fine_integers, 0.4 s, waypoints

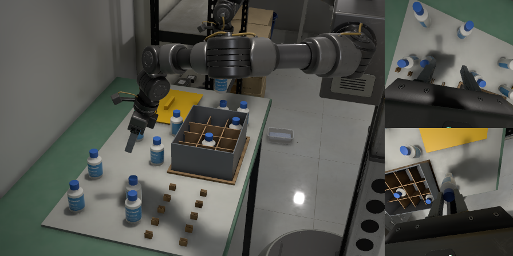R 486 -41 1083, 0 0 -100, 2 -100 0, 26. L 642 430 1022, 32 6 -94, 17 -99 0, 60. Base. Camera 140 1561 1824, 23 -82 -52, -96 -28 2
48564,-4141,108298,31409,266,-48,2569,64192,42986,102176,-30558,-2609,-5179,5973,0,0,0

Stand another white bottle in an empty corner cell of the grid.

52333,6976,107536,31472,401,57,1669,74799,55739,100521,-29264,-3911,-8352,5973,-2,0,-1
